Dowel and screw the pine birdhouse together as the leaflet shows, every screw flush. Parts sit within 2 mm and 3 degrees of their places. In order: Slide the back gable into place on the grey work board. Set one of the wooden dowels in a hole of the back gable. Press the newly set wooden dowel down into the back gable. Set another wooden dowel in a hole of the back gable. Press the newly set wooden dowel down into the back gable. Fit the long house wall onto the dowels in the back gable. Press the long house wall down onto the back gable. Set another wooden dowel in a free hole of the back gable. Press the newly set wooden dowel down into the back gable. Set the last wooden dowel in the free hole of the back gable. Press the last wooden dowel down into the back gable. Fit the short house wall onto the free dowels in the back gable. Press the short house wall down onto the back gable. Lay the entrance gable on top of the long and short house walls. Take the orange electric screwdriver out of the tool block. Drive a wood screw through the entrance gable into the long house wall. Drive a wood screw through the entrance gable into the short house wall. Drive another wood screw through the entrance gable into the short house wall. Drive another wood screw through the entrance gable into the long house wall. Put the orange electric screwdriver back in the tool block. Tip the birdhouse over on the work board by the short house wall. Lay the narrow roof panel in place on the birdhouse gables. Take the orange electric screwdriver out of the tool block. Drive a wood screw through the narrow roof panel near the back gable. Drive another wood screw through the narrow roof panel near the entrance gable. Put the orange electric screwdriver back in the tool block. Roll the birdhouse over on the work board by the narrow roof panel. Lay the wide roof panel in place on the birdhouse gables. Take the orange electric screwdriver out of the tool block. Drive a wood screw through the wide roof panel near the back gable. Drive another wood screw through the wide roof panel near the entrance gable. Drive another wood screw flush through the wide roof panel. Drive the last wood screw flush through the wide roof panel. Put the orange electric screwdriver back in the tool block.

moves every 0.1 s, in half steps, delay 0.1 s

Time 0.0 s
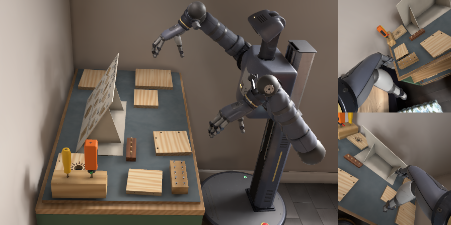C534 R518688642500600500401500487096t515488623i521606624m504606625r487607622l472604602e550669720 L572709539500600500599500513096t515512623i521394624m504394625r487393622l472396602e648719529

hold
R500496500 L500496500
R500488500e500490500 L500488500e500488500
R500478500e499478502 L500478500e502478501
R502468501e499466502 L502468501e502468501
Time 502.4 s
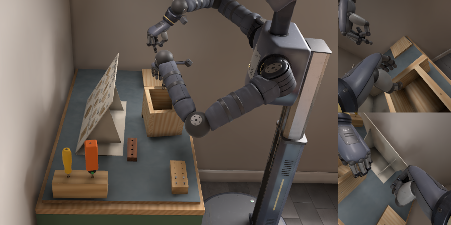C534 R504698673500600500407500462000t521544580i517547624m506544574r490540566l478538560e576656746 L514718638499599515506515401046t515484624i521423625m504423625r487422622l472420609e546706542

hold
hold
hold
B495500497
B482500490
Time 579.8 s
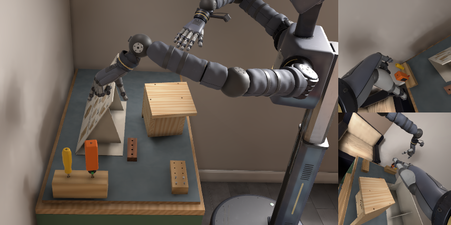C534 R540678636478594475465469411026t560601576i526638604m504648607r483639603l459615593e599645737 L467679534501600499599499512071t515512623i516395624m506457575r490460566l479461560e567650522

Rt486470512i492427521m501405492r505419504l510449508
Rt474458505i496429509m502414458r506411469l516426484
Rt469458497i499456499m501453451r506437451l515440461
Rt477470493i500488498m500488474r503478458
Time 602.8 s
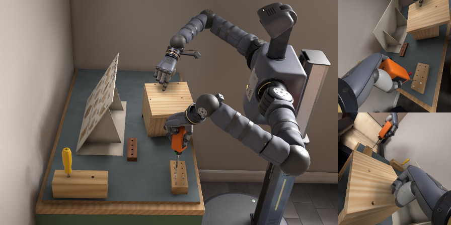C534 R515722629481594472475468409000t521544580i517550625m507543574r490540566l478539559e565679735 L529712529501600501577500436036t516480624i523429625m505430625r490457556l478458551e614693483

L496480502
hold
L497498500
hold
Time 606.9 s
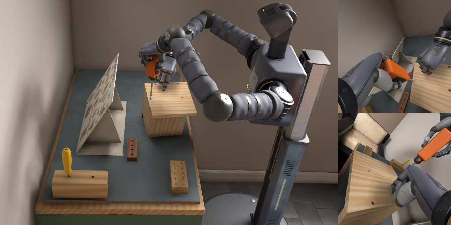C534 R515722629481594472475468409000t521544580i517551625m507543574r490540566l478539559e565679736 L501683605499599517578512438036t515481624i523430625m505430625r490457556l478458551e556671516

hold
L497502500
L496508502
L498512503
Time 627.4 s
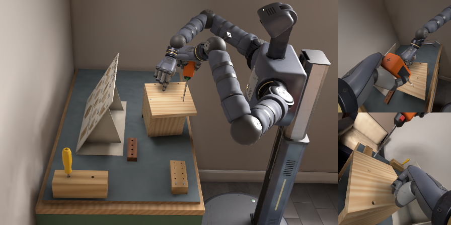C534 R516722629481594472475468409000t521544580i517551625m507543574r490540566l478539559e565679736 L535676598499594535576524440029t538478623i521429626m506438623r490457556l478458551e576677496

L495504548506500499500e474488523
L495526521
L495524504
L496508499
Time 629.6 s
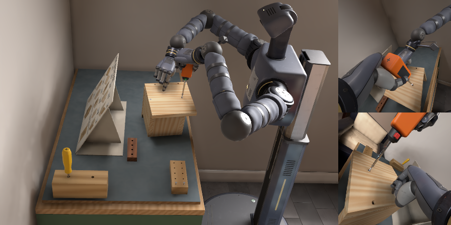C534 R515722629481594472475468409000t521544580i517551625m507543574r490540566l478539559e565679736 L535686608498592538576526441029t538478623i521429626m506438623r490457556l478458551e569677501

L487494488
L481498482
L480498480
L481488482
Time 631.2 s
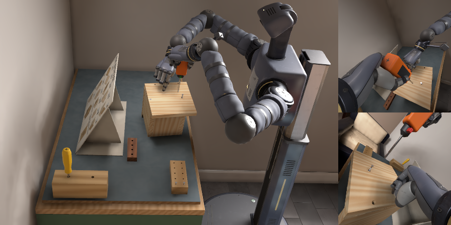C534 R516722629481594472475468409000t521544580i517551625m507543574r490540566l478539559e565679736 L526680596497593537579525444028t540477622i521429626m506439622r490457556l478458551e573678498

L437522430495486496500e523516482
L433524425495486496500e517518487
L429524424494484498500e517514487
L427524423494484498500
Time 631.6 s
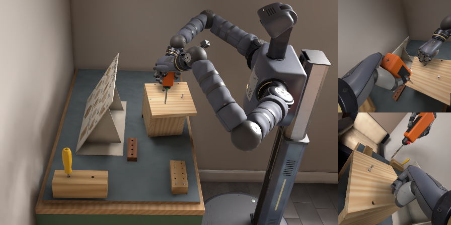C534 R515722629481594472475468409000t521544580i517551625m507543574r490540566l478539559e565679736 L514684581496594534584522451028t540477622i521429626m506439622r490457556l478458551e577681495

L430524422494484498500
L432524424494484498500
L432522424494484498500t492469491i500520494m500508497
L429524424495484496500
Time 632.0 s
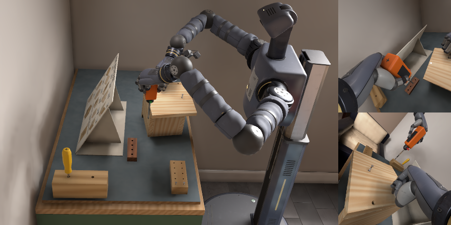C534 R515722629481594472475468409000t521544580i517551625m507543574r490540566l478539559e565679736 L499690564493596529590518460028t540477622i521429626m506439622r490457556l478458551e578684494

L429524424495484496500
L432526424494484498500e488502506
L431526425494484498500e486496509
L429524424494484498500
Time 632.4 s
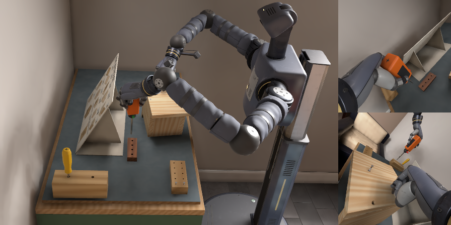C534 R515722629481594472475468409000t521544580i517551625m507543574r490540566l478539559e565679736 L484696546492597524595515471029t540478622i521429626m506439623r490457556l478458551e576685495

L429522424494484498500
L431524425494484498500
L431524425494484498500
L429522424494484498500
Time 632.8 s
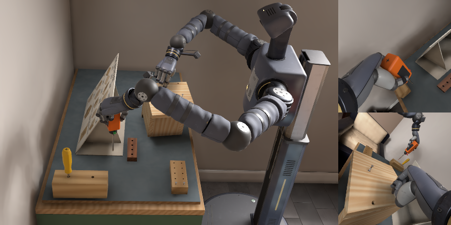C534 R515722629481594472475468409000t521544580i517550625m507543574r490540566l478539559e565680736 L469701528492598519598512482029t540478622i521429626m506439623r490457556l478458551e570685499

L433524432496486499500
L443528442496488499500
Ri499502500 L461532462496492499500
L481536486497496500500
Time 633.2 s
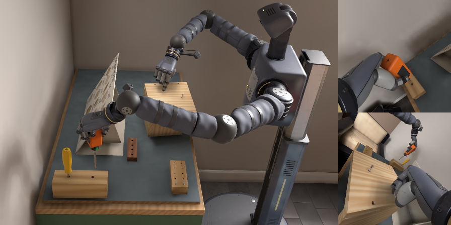C534 R515722629481594472475468409000t521544580i517550625m507543574r490540566l478539559e565680736 L455709512492599514599509492029t540478622i521429626m506439623r490457556l478458551e559685509

L493528500
L496510502
L498500503
hold
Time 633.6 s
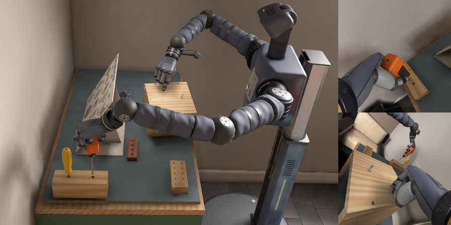C534 R515722629481594472475468409000t521544580i517550625m507543574r490540566l478539559e565680736 L455712512491599514599510492029t540478622i521429626m506439623r490457556l478458551e559687508

hold
L496506502e507494497
L496516505502500501500e507502493
L496524505
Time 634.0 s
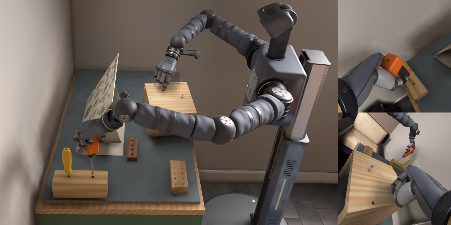C534 R515722629481594472475468409000t521544580i517551625m507543574r490540566l478539559e565679736 L455713512491599514599510492029t540478622i521429626m506439623r490457556l478458551e559687508

L498530503500500500500
L497538500
L497554500
L496556502
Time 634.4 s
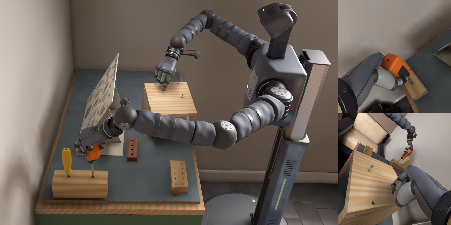C534 R515722629481594472475468409000t521544580i517551625m507543574r490540566l478539559e565679736 L455723513490599514599511492029t540478622i521429626m506439623r490457556l478458551e561691506

L497552500
L499536502
L498516503
hold
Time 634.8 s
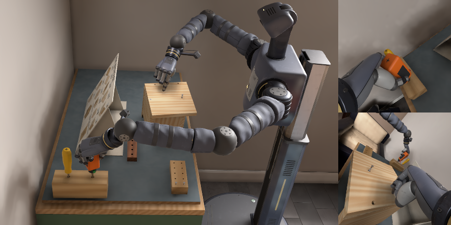C534 R515722629481594472475468409000t521544580i517550625m507543574r490540566l478539559e565679736 L455731513490599514599511492029t540478622i521429626m506439623r490457556l478458551e562695505

hold
L497500500t495474493i500516496m500506498
Lt497490499i500506499m500502499
Lt500501500i500499500m500499500
L498500503t500502500i500498500m500498500
Lt500502500i500497500m500497500
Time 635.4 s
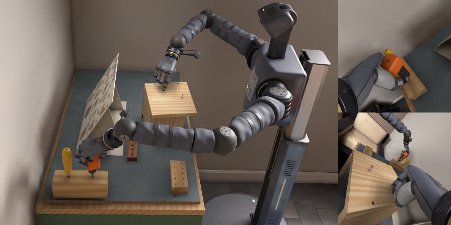C534 R515722629481594472475468409000t521544580i517551625m507543574r490540566l478539559e565679736 L455731513490599514599511492031t540479623i521429626m506438623r490457556l478458551e562695505

Lt500503500i500496500m500496500
Lt494510500i501490499m500485501r500500503l500500502
Lt487515501i502484499m500478502r500502506l501502505
Lt481512502i502488500m500480502r500501504l501503505
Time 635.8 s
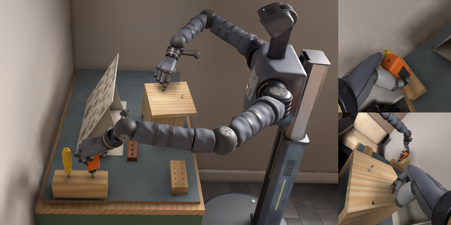C534 R516722629481594472475468409000t521544580i517551625m507543574r490540566l478539559e565679736 L455731513490599514599511492041t539484623i521423626m506432623r490457557l478458551e562695505

Lt483506501i502494500r500502506l501502505
Lt488501500m501495500l500500503
Lt493500500r500502503l500500502
Lr500500502l500500502
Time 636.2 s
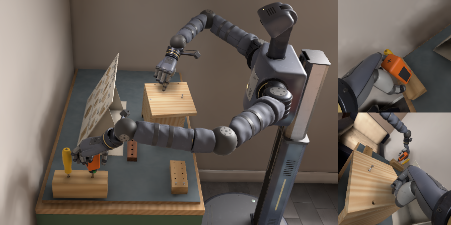C534 R515722629481594472475468409000t521544580i517551625m507543574r490540566l478539559e565679736 L455731513490599514599511492067t519495624i523412625m506412625r490459564l479460557e562695505

Lr500500502
hold
Ri500501500
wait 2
L498502503497490498500
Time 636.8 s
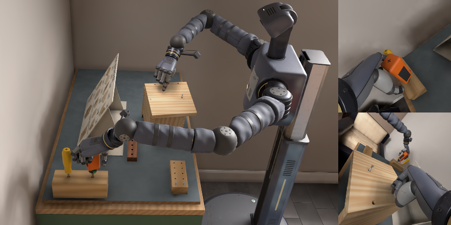C534 R515722629481594472475468409000t521544580i517551625m507543574r490540566l478539559e565679736 L455731513490599514599511492068t516495624i523412625m507411625r490460566l479460559e562695505

L497500508496476495500
L496500509495470494500
Re498502499 L496500509493470493500e495478504
L497500510494468491500
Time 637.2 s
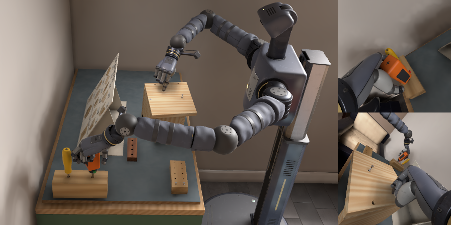C534 R515722629481594472475468409000t521544580i517551625m507543574r490540566l478539559e565679736 L455731514492599510599508507068t516495624i523412625m507411625r490460566l479460559e562693505

L497500510494468491500t499499500
L496502512493468493500
L496500509493468493500
L497500508495470494500
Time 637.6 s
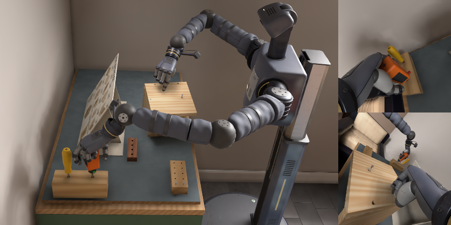C534 R515722629481594472475468409000t521544580i517551625m507543574r490540566l478539559e565679736 L455731515496600504595503530068t515495624i523412625m507411625r490460566l479460559e560689507

L497500508495472494500
L496500505495482496500
L496500502498494499500
hold
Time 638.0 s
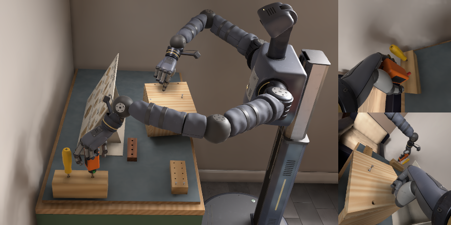C534 R515722629481594472475468409000t521544580i517551625m507543574r490540566l478539559e565679736 L455730516499600500588501548068t515495624i523412625m507411625r490460566l479460559e556688511

hold
hold
L495504504t500497500i500503500m500503500
Lt500495500i500505500m500505500
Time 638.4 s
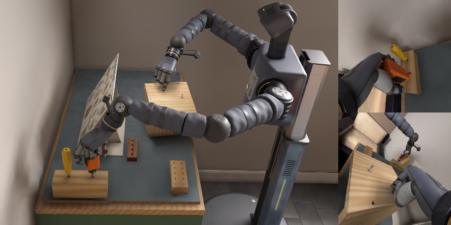C534 R515722629481594472475468409000t521544580i517551625m507543574r490540566l478539559e565679736 L455730516499600500587501549068t515495624i523412625m507412625r490460566l479460559e556688511

Li500505500
L496502502t500495500i500505500m500505500
Lt500496500i500505500m500505500
Lt500496500i500505500m500505500
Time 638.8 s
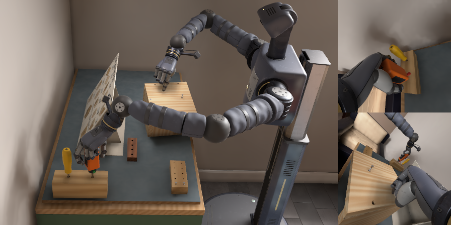C534 R515722629481594472475468409000t521544580i517551625m507543574r490540566l478539559e565679736 L455730517499600500587501548058t515490624i523417625m507417625r490460566l479460559e556688512

Lt500496500i500505500m500505500
Lt500496500i500505500m500505500
Lt500496500i500505500m500505500
Lt500496500i500505500m500505500
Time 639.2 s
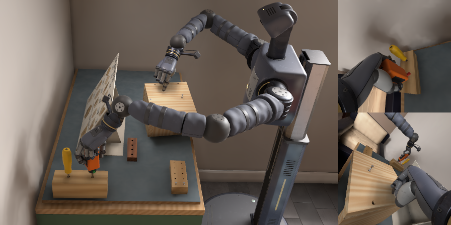C534 R515722629481594472475468409000t521544580i517551625m507543574r490540566l478539559e565679736 L455730517499600500587501548047t515485624i523423625m507423625r490460566l479460559e556688512

Lt500496500i500505500m500505500
Lt500496500i500501500m500505500
Li500502500m500502500
Lt501483497i499508499m499507498r500500498l500500499
Lt502471492i499515496m499513495r500500497l500500497
Ri499501500 Lt503466489i498517495m499516494l501500497
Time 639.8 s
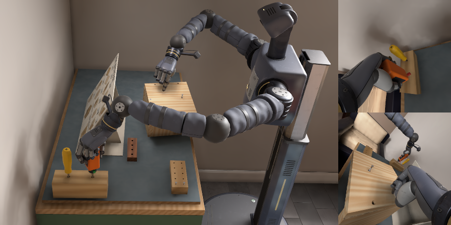C534 R515722629481594472475468409000t521544580i517551625m507543574r490540566l478539559e565679736 L455730517499600500587501548037t515480624i523428626m506428625r490460565l478460558e556688512

Lt503468490i498518495m500517494r500500497
Lt502476494i499514497m500513496r500500497l501499498
Ll500500498
L497500500r500500497l500500498
L496484502r500500497l500500498
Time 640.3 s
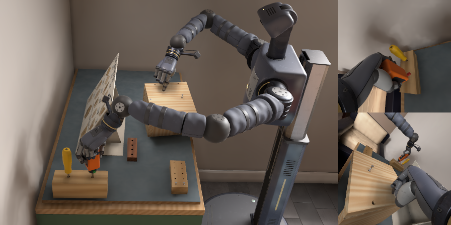C534 R515722629481594472475468409000t521544580i517551625m507543574r490540566l478539559e565679736 L455730517499600500587501549036t515480624i524428625m507428625r490460561l479460555e556688512

L496462502
L496440502t502473492i498515496m499514495r500499497l500499498
L499428502t503469491i498516496m499515495l500499498
L504424508500504500500t503466489i498518495m499517494e501462506
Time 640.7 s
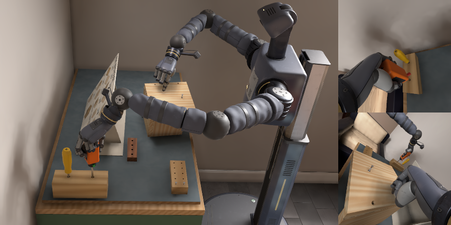C534 R515722629481594472475468409000t521544580i517550625m507543574r490540566l478539559e565679736 L455719517499600500587501548036t515480624i524428625m506428625r490459558l479459552e555684513

L510424517500506500500r499499498
L531436539502514501500l500499499
L552452565503524502500
L567462575503528502500
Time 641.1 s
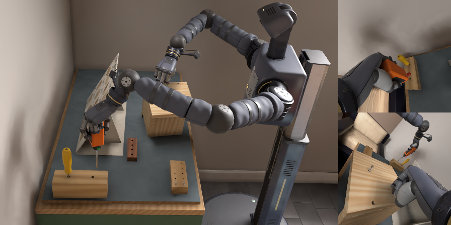C534 R515722629481594472475468409000t521544580i517551625m507543574r490540566l478539559e565679736 L462705525498600501592501538036t515480624i524429625m507429625r490458556l478458551e560678509

L570468580505530504500
Ri499502500 L571470583506530502500e537492470
L571470586506530502500
L571470586506532502500
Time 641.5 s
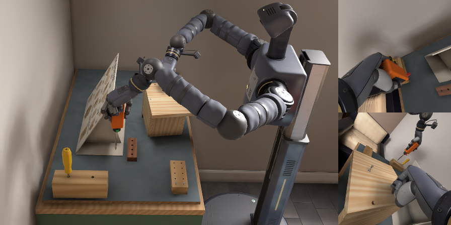C534 R515722629481594472475468409000t521544580i517551625m507543574r490540566l478539559e565679736 L478698543496600505599503517036t515480624i524429625m507429625r490458556l478458551e568677502

L571472583506532502500
L571470583506532502500
L569470585504532501500
L569470585503530502500e510484497
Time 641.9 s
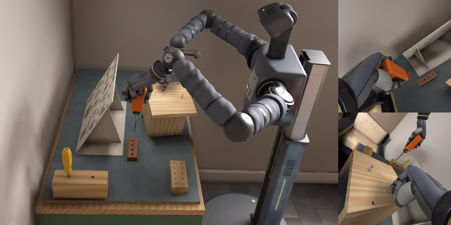C534 R515722629481594472475468409000t521544580i517551625m507543574r490540566l478539559e565679736 L493692559495599509600505496036t515480624i524429625m507429625r490458556l478458551e571677500

L569470585506530502500
L571470583506532502500
L571470583506532502500
L568470584506530502500
